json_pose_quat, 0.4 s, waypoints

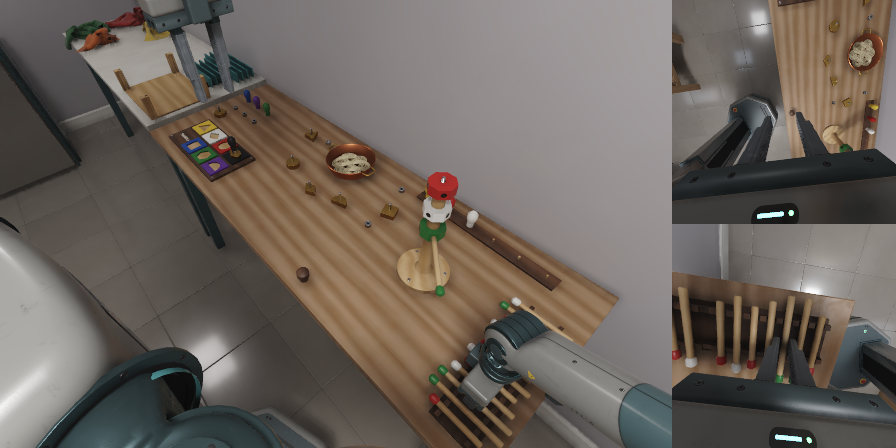R 428 -411 36, 0 0 -100, -95 31 0, 18. L 521 210 498, 0 0 -100, 95 -31 0, 44. Base. Camera 113 -325 803, 56 39 -74, 52 -85 -5
{"right": {"position": [0.428, -0.411, 0.036], "rotation": [0.000, -0.586, 0.810, 0.002], "gripper": 0.018}, "left": {"position": [0.521, 0.210, 0.498], "rotation": [0.000, 0.808, 0.589, -0.002], "gripper": 0.044}, "base": [0.000, 0.000, 0.000]}

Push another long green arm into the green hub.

{"right": {"position": [0.428, -0.411, 0.026], "rotation": [0.000, -0.586, 0.810, 0.003]}, "left": {"rotation": [0.001, 0.808, 0.589, -0.002]}}
